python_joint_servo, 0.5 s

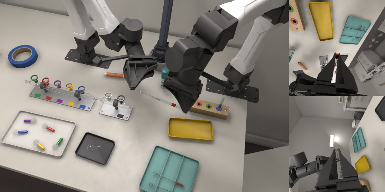R joints 77 -9 159 -57 136 -103, 281 -30 182, 86 51 -4, 10 -25 -96, 10. L joints 39 -10 106 62 89 -55, 306 142 163, 28 -24 -93, 95 -5 30, 9. Camera 715 130 776, -56 -16 -81, -27 96 0
right.servo_j([1.335, -0.153, 2.781, -0.995, 2.373, -1.796])
right.gripper.move(0.010)
left.servo_j([0.689, -0.181, 1.854, 1.088, 1.560, -0.968])
left.gripper.move(0.009)

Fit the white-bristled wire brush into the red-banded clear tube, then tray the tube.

right.servo_j([1.337, -0.083, 2.741, -1.018, 2.370, -1.794])
right.gripper.move(0.000)
left.servo_j([0.689, -0.181, 1.854, 1.088, 1.560, -0.966])
left.gripper.move(0.007)
